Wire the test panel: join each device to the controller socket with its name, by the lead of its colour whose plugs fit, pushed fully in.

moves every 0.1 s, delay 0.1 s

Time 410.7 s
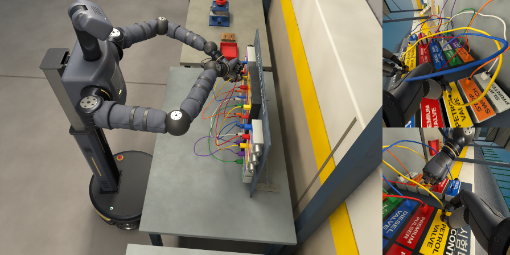C552 R563729510582557496505500600000t516537624i516559626m507545563r490543556l479542551e490702416 L563761539583556495506499600000t509444616i521468613m506455563r490458556l479458551e461723606

Li501503499
Lt506515509i496480512m500502512r500502510l500503509
Li496482511r500503510
Li497486507m500501509
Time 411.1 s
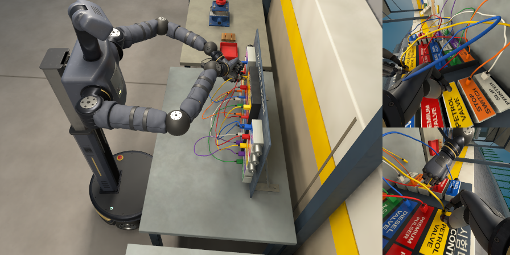C552 R563729510582557496505500600000t516537624i516559626m507545563r490543556l479542551e490702416 L563761539583556496506499600000t509449620i519461620m506456569r490459561l480461555e461723605

Lt506508504i498492503
L506502499t507506504
L502501499t507504504
hold
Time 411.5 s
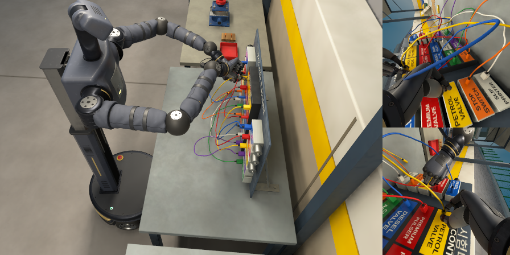C552 R563729510582557496505500600000t517537624i516559626m507545563r490543556l479542551e490702416 L563761539583556495506500600000t508451622i518459622m506456574r490460566l480462558e460723606

Lt508501502i499495502
Rt503531485i507464481 Lt509490496i501508496m500501498r500500499l499499500
R503502498500500500500 L503502499500500500500t511476489i504519488m500500497r500500497l500499498
Lt511470485i505525483m500500497l500500497
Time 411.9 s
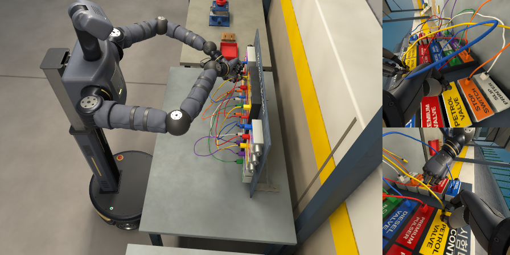C552 R563729510582557496505500600000t517537624i516559626m507545563r490543556l479542551e490702416 L562761539583556495506500600000t508450622i519460621m506456574r490460565l479461558e460723606

R504502498 Lt510474486i504521485m500500497r500500497l500500498
Li504518487m500500497r500500497l500499498
Lm500500497r500500497l500499498
Lt511477488r500500497l500499498
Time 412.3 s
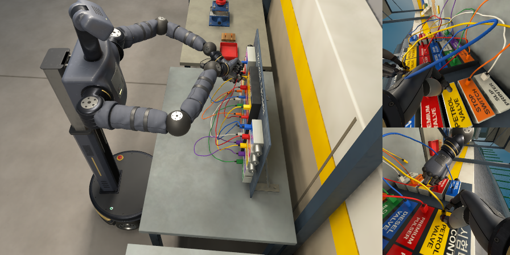C552 R562729510582557496504500600000t516537624i516559626m507545563r490543556l479542551e490702416 L562762539583555495506500600000t507445620i520466618m506453572r490460561l479461554e459723607

Li504516489m500500497r500499497l500499498
Lr500499497
Lm500500497
Li504517487r500499498l499499499
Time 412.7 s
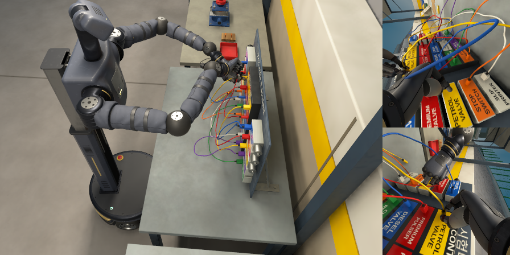C552 R562729510582557497504500600000t516537624i516559626m507545563r490543556l479542551e490702416 L562762539583555495506500600000t507445620i520466619m506452570r490459558l479459552e459723607

Lm500500497
Lr499499499
Li503514490r499499499
Lr499498499
Rt502532485
Lr500499500
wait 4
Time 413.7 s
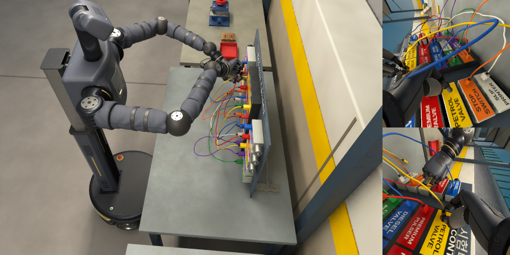C552 R562729510582557496504500600000t516537624i516558626m507545563r490543556l479542551e490702416 L562762539583555495506500600000t507444619i520467618m506450569r490457556l478458551e459723607

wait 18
R505501497500500500500
R506500495500499500500
R507500493500495500500
R509501492500492501500
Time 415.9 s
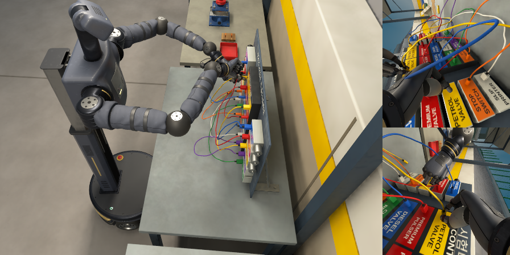C552 R562729510582557498502500600000t516537624i516559626m507545563r490543556l479542551e490702416 L562762539583555495506500600000t507444619i520467618m506450569r490457556l478458551e459723607

R511500494500497504500
R512499496500504506500
R512501497500508501500
R512504497499508494500
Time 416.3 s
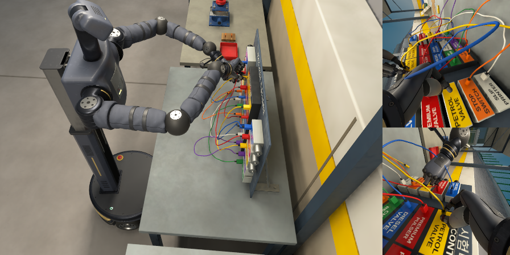C552 R563728510579562501499499600000t517537624i516559626m507545563r490543556l479542551e490700415 L562761539583555495506500600000t507444619i520467618m506450569r490457556l478458551e459723606

R511506495499502491500
R510505493499496492500
R510503492499496498500
R512501493500499504500e500491501
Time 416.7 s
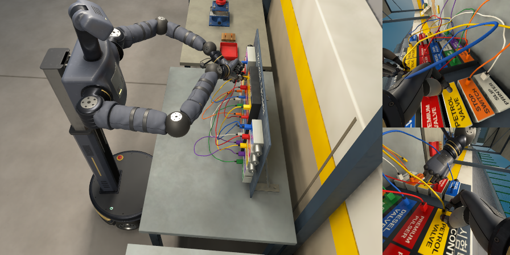C552 R564729510584554501499500600000t516538624i516559627m507545563r490543556l479542551e490702415 L562761539583555495506500600000t507444619i520467618m506450569r490457556l478458551e460723606

R512501494500501504500t501530485i507463480e500491502
Re500495501
hold
hold
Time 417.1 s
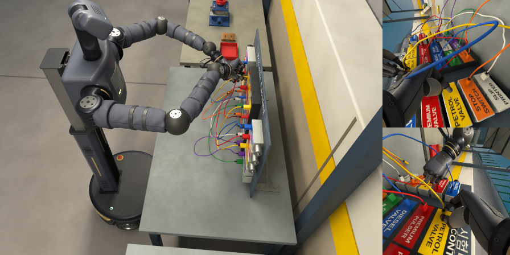C552 R564729510582557502498500600000t517538624i516559627m507545563r490543556l479542551e490699415 L562761539583555495506500600000t507444619i520467618m506450569r490457556l478458551e460723606

hold
hold
hold
hold
hold
hold
hold
hold
hold
Rt499530486
hold
hold
R511502494
hold
hold
hold
hold
hold
hold
hold
hold
hold
hold
hold
hold
hold
hold
hold
hold
hold
hold
hold
Rt498530485
hold
hold
hold
hold
hold
hold
hold
hold
hold
hold
hold
Rt498529486i507462479
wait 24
Rt497529486
hold
hold
hold
hold
hold
hold
hold
hold
R505500496t497523490i505468485 L501502500500500502500t511479489i503514490m500501499
R500499498t499509497i502487496 L498503502t510488494i501505496m500502500r500501501l500501501
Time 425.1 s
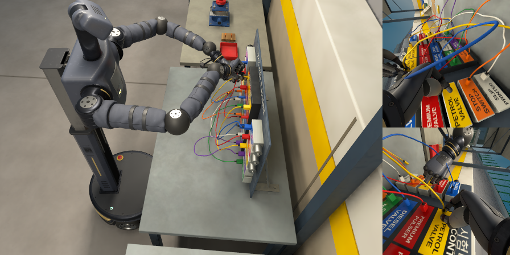C552 R564729510582557502498500600000t516538624i516559627m507545563r490543556l479542551e490699415 L562761539583555495506500600000t507444619i520468617m506450569r490457556l478458551e460723606

R499499499500501500500t501499500i500501500 L493505509500500503500t509509502i498485505m500504503r500502506l500501503
R499499499t500498500i499502500 L489507517500499503500t508526505i495470507m500503502l500501505
R497499499t500497500i499502499 L489511526500496502500t507527505i495470507m500504504r500501504l501501504
R494499500t500496500i500502499 L490517532500493501500r500500502l500501502
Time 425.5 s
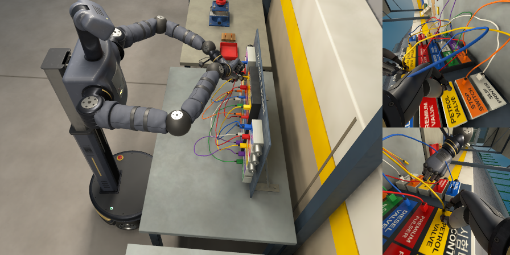C552 R563729510582557501499500600003t516536624i516563627m507545563r490543556l479542551e490699414 L560763543581558496505500600000t508450620i519460619m506454571r490459561l478460554e456722609

R492499500t500495500i500504498m500501503r500499504l500499501 L493523534501488501500m500501501r500500502l500500502
R490500500t499496500i499502499m500498507l501498505 L496526532501484501500m500501501r500500502l500500502
R491500500i499500500m500499504r500497504l500499504 L498523524500485500500i500498500r500500502
R494499500m500499506r500499505l500499503 L498519515500487500500l500500502
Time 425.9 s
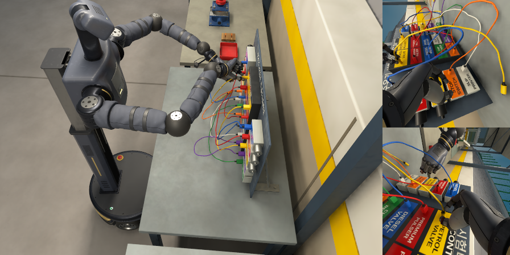C552 R560728510582557500499500600009t516531624i515566625m507545566r490542559l479541553e489699413 L556772557580559510489499599011t515472624i515435625m506456574r490459564l478460557e450721614

R495499500i500498500m499500505r500499505l500498503 L499517510500488500500r500501501e491525499
R495499500m499500505r500501503l501498503 L501519509500486500500r500501501l501500501e488542494
R496499500t500499501r500500502 L502523509501483500500r500501501e487553487
Rl500500502 L503525509501481499500l501501501e488555480
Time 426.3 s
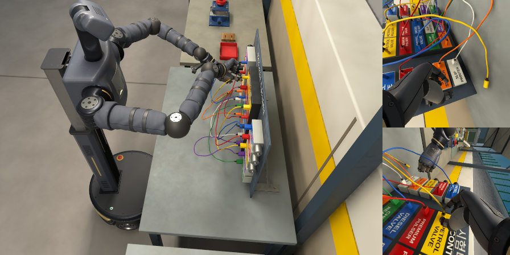C552 R558729510582557501499500600009t515530624i515565626m506543573r490540565l479538557e489700412 L556781563577559524470499596012t515472624i515434625m506456575r490460565l478460559e447730613

Rm500500501 L502527508501481499500e489553475
R500500499l500501501 L502523505501485499500e491542476
L502517501501489499500e494534477
L505511496500492498500e491544464
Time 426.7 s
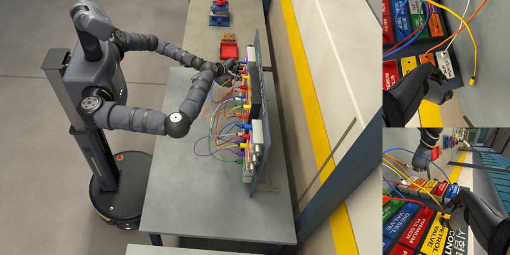C552 R558728510582557500499500600010t515529625i515565626m506543574r490540566l479539559e489700412 L556791567569559543448499585012t515472624i515434625m506456575r490460566l479461560e442751604

L504511497500493499500e484558444
L502510501501494500500e482560426
L497512504501495501500e485548423
L496511503501497501500e491529442
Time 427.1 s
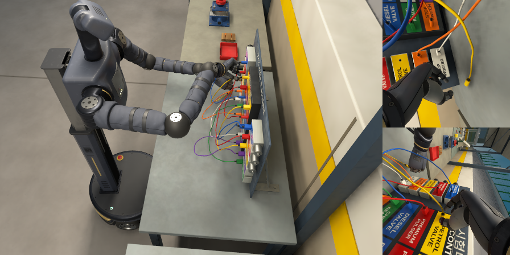C552 R557728510582557500499500600010t515529625i515565626m506543574r490540566l479539559e489700412 L558796566564558550439500579012t515472624i515434625m506456575r490460566l479461560e437772583

L498506502e496514466
hold
L500500499
hold
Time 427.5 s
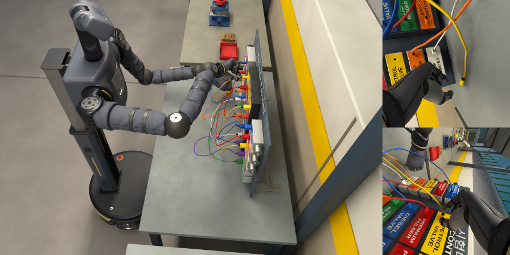C552 R557728510582557501499500600010t515529625i515565626m506543574r490540566l479539559e489700412 L557799568562558552437499578012t515472624i515434625m506456575r490460566l479461560e435780566

hold
hold
hold
R500500501 L501499500e501501494
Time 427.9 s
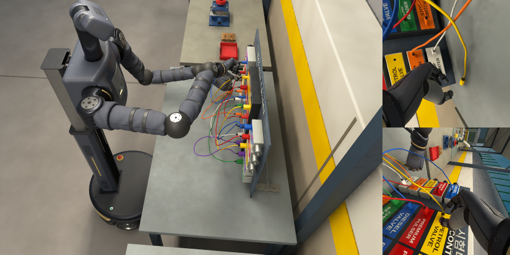C552 R557728510582557501499500600010t515529625i515565626m506543574r490540566l479539559e489700412 L557799567563558552437498578012t515472624i515434625m506456575r490460566l479461560e435780566

hold
hold
L500499500500499500500
hold
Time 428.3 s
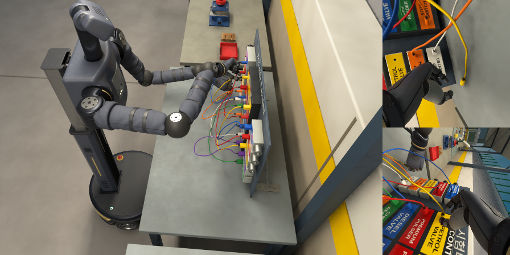C552 R557728510582557501499500600010t515529625i515565626m506543574r490540566l479539559e489700412 L557799567563558552437499578012t515472624i515434625m506456575r490460566l479461560e435780565

hold
L500500500
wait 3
L499505499
L499511498
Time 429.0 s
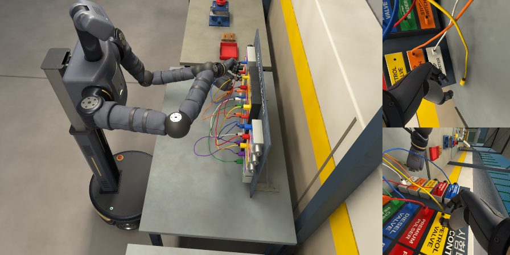C552 R557728510582557501499500600010t515529625i515565626m506543574r490540566l479539559e489700412 L557799567562558552436499577012t515472624i515434625m506456575r490460566l479461560e435780564

L499519498500500499500
L499522498
L499522498
L500518498500500499500
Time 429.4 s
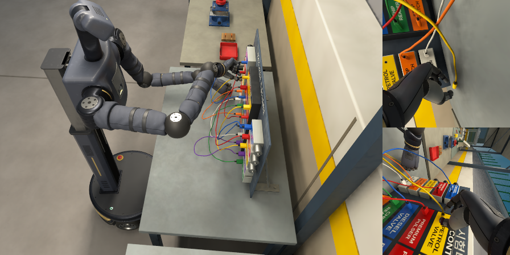C552 R557728510582557501499500600010t515529625i515565626m506543574r490540566l479539559e489700412 L557807566563558552436499577012t515472624i515434625m506456575r490460566l479461560e434781562

L500513499
R500500500 L499508500
hold
L499502500
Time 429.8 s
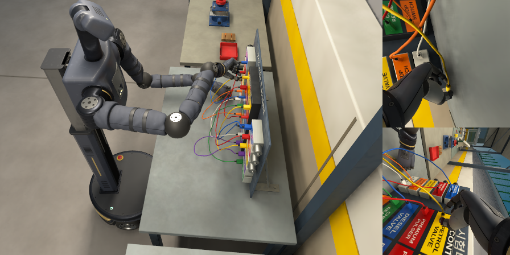C552 R558728510582557500499500600010t515529625i515565626m506543574r490540566l479539559e489700412 L557812566563557553436500577012t514472624i515434625m506456575r490460566l479461560e433782561

L500502500
hold
Lt501496500i500503500
Lt501495500i501504500
Li501505500
Lt501496500i501505500
